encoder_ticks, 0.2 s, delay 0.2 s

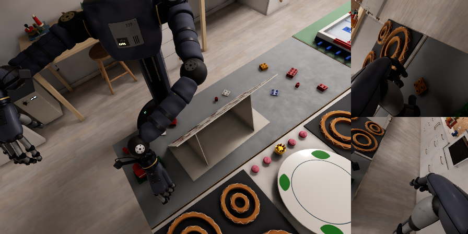R joints 85 43 -52 92 -112 92 -154, 610 -226 335, 0 0 -100, 97 25 0, 96, tips 15 -12 123, 21 106 124, 4 106 125, -13 107 122, -28 104 102. L joints 79 10 -98 57 47 -71 70, 704 104 34, -5 20 -98, -97 -24 0, 26, tips 16 -18 106, 16 -75 108, 6 -44 75, -10 -41 66, -22 -39 59. Torso joints 667. Base. Camera 893 267 796, -55 -12 -83, 4 98 -17
3013,2541,1452,3095,777,3089,294,96,15,-12,123,21,106,124,4,106,125,-13,107,122,-28,104,102,2952,2163,931,2693,2582,1239,2839,26,16,-18,106,16,-75,108,6,-44,75,-10,-41,66,-22,-39,59,667,0,0,2048

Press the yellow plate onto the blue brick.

3013,2541,1452,3096,777,3089,294,96,15,-12,123,21,106,124,4,106,125,-13,107,122,-28,104,102,2939,2156,927,2679,2571,1252,2840,27,16,-18,106,16,-75,108,6,-44,74,-10,-41,66,-21,-39,59,667,0,0,2048
